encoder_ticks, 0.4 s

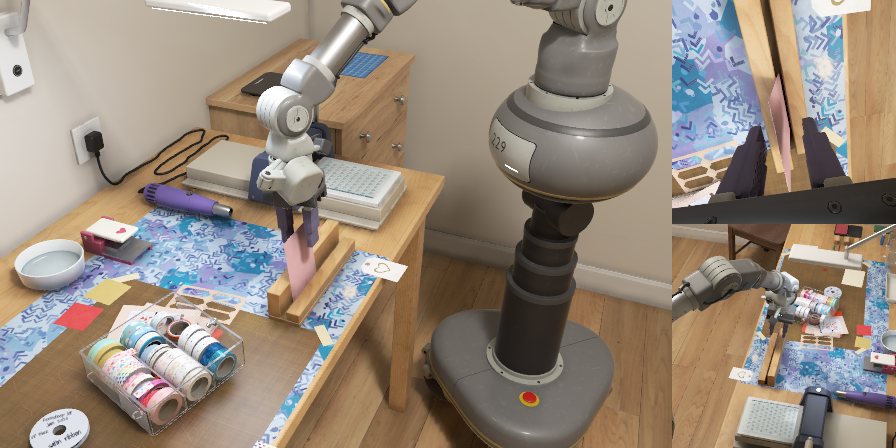R joints -3 70 13 60 -10 54 -32, 645 112 123, -6 7 -100, -71 70 9, 36. Torso joints 202. Camera 939 1021 757, -31 -78 -54, -93 37 0
2019,2844,2193,2735,1939,2659,1682,36,202

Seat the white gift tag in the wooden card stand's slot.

1941,2677,2094,3023,1871,2466,1807,36,202
